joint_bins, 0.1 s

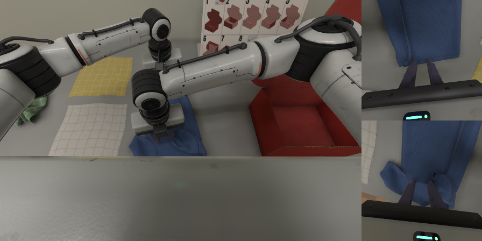R joints 84 2 -101 103 81 -82 89, 316 56 38, 1 -2 -100, 23 -97 2, 36. L joints 75 14 -83 69 75 -84 66, 547 57 36, 4 -3 -100, -20 98 -4, 30. Torso joints 345. Base. Head 0 62. Camera 134 0 515, 47 0 -88, 0 -100 0

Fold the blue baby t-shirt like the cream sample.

130 127 131 129 130 127 131 73 130 130 129 131 129 124 129 60 128 128 128 128 128 128
